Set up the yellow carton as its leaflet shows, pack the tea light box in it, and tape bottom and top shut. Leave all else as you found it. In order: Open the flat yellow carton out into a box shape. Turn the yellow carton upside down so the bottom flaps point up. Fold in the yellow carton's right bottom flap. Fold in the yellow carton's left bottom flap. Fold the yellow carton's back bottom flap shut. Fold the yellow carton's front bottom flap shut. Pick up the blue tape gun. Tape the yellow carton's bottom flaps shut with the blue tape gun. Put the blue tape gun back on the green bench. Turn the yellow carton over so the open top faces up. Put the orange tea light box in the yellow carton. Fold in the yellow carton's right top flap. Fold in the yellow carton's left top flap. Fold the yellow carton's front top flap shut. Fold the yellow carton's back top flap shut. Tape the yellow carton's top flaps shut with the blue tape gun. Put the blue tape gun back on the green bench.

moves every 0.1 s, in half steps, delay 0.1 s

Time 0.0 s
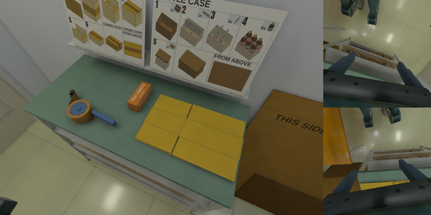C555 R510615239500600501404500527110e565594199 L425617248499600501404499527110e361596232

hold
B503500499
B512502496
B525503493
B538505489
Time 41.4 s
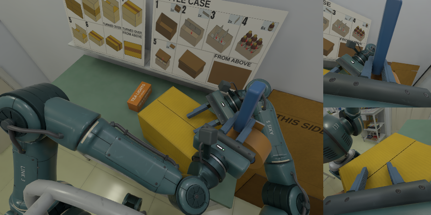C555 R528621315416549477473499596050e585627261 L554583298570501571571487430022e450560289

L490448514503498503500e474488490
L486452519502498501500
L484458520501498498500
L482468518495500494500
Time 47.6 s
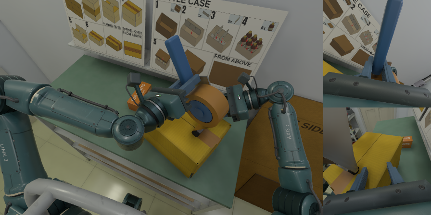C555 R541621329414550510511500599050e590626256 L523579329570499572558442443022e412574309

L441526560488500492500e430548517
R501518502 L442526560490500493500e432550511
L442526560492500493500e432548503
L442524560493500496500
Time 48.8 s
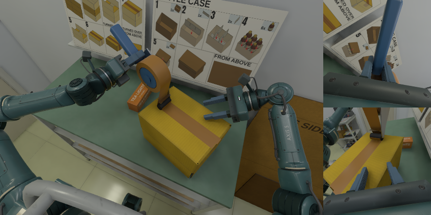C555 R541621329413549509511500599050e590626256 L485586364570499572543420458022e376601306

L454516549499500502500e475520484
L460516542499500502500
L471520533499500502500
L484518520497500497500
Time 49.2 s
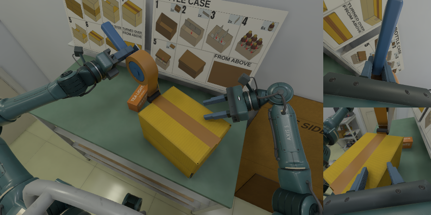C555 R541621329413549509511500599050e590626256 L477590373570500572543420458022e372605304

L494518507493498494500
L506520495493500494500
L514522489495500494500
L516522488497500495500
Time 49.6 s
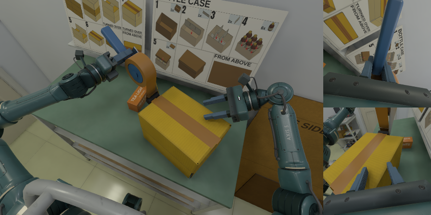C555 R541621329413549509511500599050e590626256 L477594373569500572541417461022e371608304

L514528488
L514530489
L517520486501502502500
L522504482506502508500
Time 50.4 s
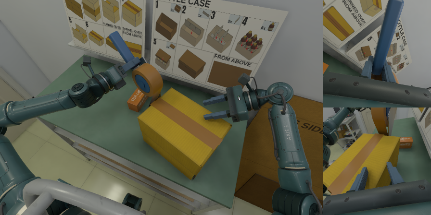C555 R541621329413549509511500599050e590626256 L484595366569500572554434449022e375604307

L525474478514502515500
L517482486508502509500
hold
L505496497
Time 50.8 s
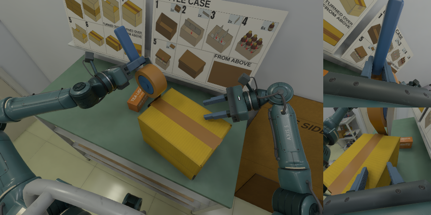C555 R541621329413549509511500599050e590626256 L488591363569500572560444443022e377601307

L502498499
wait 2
L499496502
L495492503497500497500
R502514499 L488486505500498500500
R505510497 L485480508503498503500
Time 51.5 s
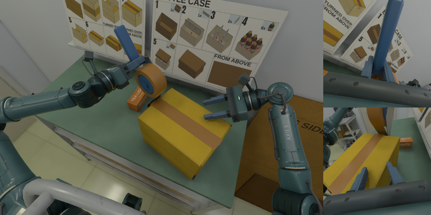C555 R541621329413549509511500599050e590626256 L487590362569501572559443443022e376600306

R511500493 L482470511508498507500e494486486
R514490488 L483462509511498512500
R518478480 L484460504513500519500
R520468475501502498500 L485466502514504523500
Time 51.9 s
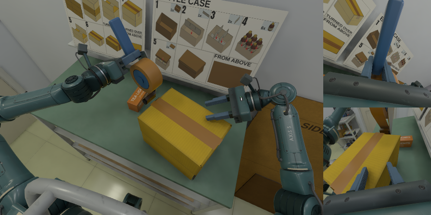C555 R543620327414550509511500599050e591625254 L484584364568501573564452440022e375597303

R522470469499506498500 L484482499513508527500
R521474465499512496500 L480504496509512532500e484502485
R520482460497518495500 L473528494504518537500e477516485
R519490458498524493500 L464548494499522539500e476530489
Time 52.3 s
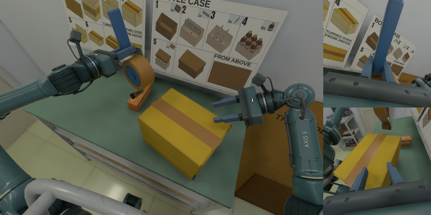C555 R548614321416552515517500598050e597623246 L480582364572510568568472432022e372597300

R517498457498528493500 L459564490496526541500
R516502455496530493500 L458574487492528541500
R516502455496532493500 L454576486490530541500
R516502455496532493500 L452576488489534543500
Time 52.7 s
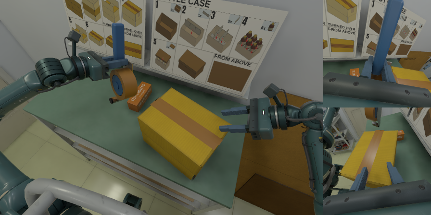C555 R551613311423557530538501593050e604624231 L471596362577535554560489421022e367604298

R516504455496532493500 L448572487491538543500
R516504455498530493500 L444570485491544543500
R514506458497526495500 L436570483489550543500
R510512465499522498500 L432570482491554543500
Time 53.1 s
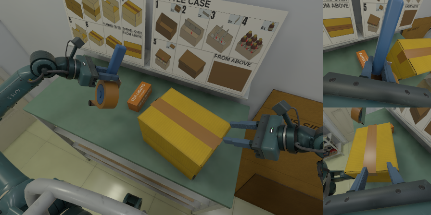C555 R554614302435561546558500582050e608623216 L459611360574561530537500407022e367607299

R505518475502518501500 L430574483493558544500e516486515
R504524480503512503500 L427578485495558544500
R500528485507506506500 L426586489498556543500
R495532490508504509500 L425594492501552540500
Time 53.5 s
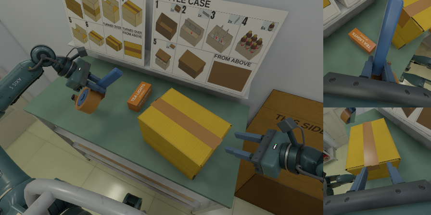C555 R555618297441560554567500574050e609625205 L445627357558582501497503400022e369606301

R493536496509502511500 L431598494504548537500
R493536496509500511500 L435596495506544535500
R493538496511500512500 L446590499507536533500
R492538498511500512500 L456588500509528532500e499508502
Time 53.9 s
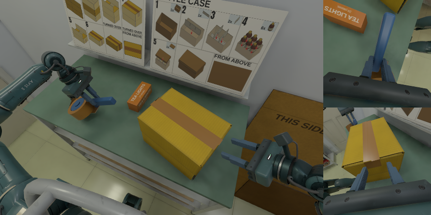C555 R554625296437551558568500573050e608628197 L431646356533594489463502407008e370609303

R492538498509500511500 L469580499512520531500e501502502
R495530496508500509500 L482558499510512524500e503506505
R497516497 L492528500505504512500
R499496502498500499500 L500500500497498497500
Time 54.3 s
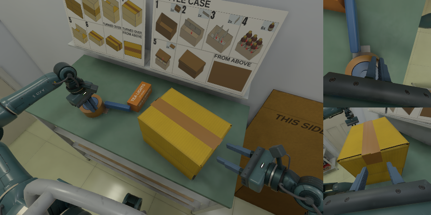C555 R553632295434543562568500573050e607629191 L426658357515599494451502413007e370610303

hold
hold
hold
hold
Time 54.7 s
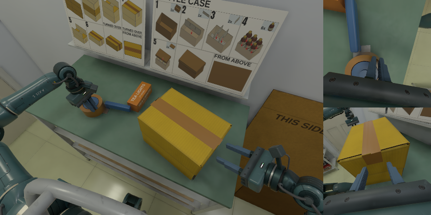C555 R552631295434544561568500573050e607629192 L426657357518598492452502412007e369610303

L500490500500500500540
R499502502 L502476499500500500540
R499506502502500501500 L511456499499500498540e511476505
R500510500 L523444501497502497533
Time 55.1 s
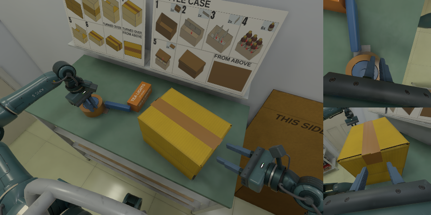C555 R552632296434544561568500573050e607629192 L427654356518598492452501412022e370608303

R500512500503498503500 L547442504497506495500
R498514499503498505500 L570450502495508494500
R499514502503498505500 L593462503492510491500
R498514501503498503500 L606470502491512489500
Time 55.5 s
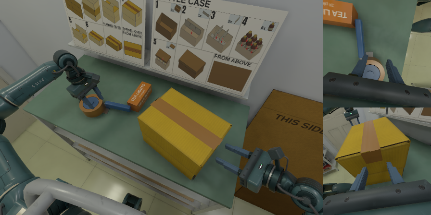C555 R552634296432541561567500574050e607629191 L438643357521597488448500414050e379601309

R498512501503500503500 L610476501491512487500
R498512499503500503500 L610476501491512487500e575474537
R498512499503498503500 L610476501491512489500
R498512499503498503500 L608478501491512487500
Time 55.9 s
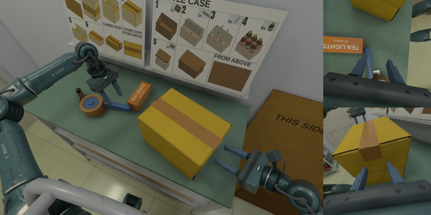C555 R552637296431538562567500575050e607630190 L461638357527594479441499420050e395596317

R499512502503498503500 L599486496487512481500
R498508499503500503500 L586492490481508473500
R498506499501500502500 L570502481471504464500
L556510473464502458500e503546518
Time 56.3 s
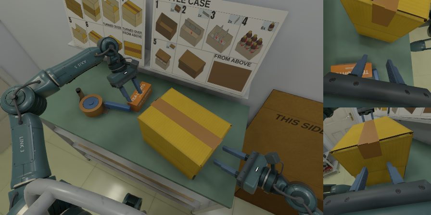C555 R551639296430535562566500575050e607630189 L481635355539586466435499424050e406599323

L543516469460500453500e486554512
L539516468460500451500
L534514470461498455500
L528512475466498461500
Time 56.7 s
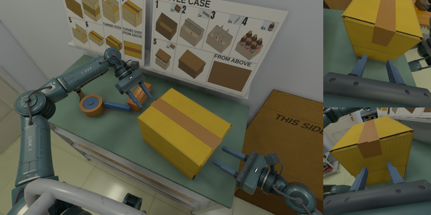C555 R551639296430535562566500575050e607631189 L490638349562556445434500425050e404611325

L520508483477500472500
L512504489486500483500
L506500495492500491500
hold
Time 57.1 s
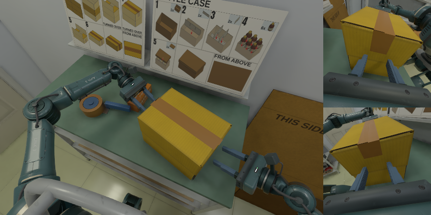C555 R551639296430535562566500575050e607630189 L494639346571535438434500425050e403618326

hold
hold
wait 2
L501502498
hold
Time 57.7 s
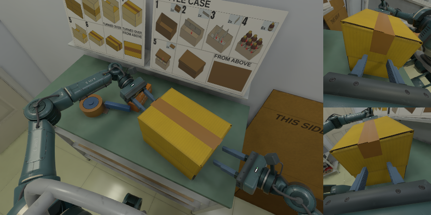C555 R551639296430535562566500575050e607631189 L494639346571534438434500425050e403618326

hold
hold
R495500503 L504500495
R489500507 L509500492
R486500512 L514500488
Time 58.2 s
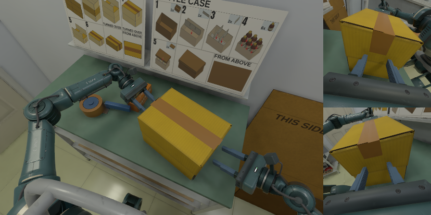C555 R550639296429535562566500575050e607631190 L495639345571534438434500425050e403618326

R483500514 L517500486
R486500512 L514500488
R491500508 L509500492
R493500504 L508500494
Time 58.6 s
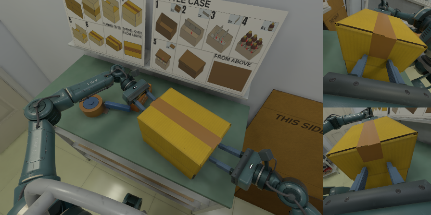C555 R548639299430535562566500575050e607632193 L497639343571534438434500425050e403618326

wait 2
R491498502 L509498492
R491494503 L509494492
R493484504498498508500 L507484492495500503500
R492476506495496515500 L507476490488498507500
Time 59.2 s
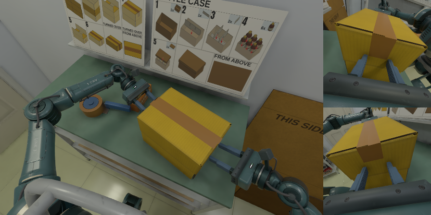C555 R548638299429534562566502575050e607632193 L497638343570534438434498425050e403618326

R495472509490496526500 L506470487479494515500
R497468512483496537500 L506466487469492520500e506476500
R496468513478496546500 L504466487462490524500
R496472513477498549500 L505472485458490527500
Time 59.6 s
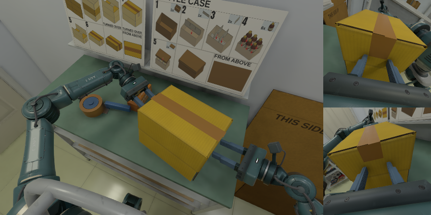C555 R549631300421523557561525575050e608634197 L496632342569530435440475424050e404614326

R496482513474500551500 L505480485457488527500
R496488513473502550500 L505486485455488526500
R497494512469504549500 L505492485453488526500
R497498512467506547500 L505498485453486526500
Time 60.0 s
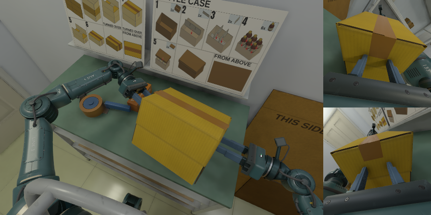C555 R551628302417505555547559566050e607637198 L495629340570522432454441434050e403614325

R497504510466508544500 L506504487453486526500e487498494
R495506509465510542500 L506508487451484523500
R496508507463510539500 L508512488451482523500
R496508507461512539500 L508514488451480523500
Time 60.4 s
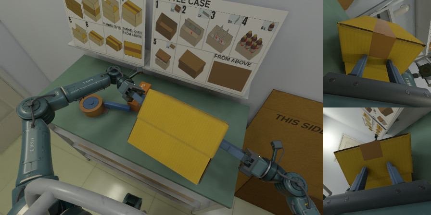C555 R552630304421495561529585544050e607638196 L495630339575510434472415455050e399615324

R496510507460514536500 L508514488451478523500
R494510505461516534500 L508516488451478523500
R493508502459518532500 L509516490453478524500
R493508502457518531500 L511514493455478526500e475492486
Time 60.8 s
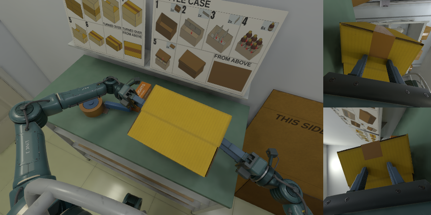C555 R553633304430497572511598514050e607635191 L495632338584500445490402485050e392617321

R493508502455516531500 L509514492454480528500e474486484
R493508502456514529500 L509514492455480531500e475486484
R491508502457514527500 L509516497457478533500e479484485
R490508499457514527500 L509514498461478534500e480476484
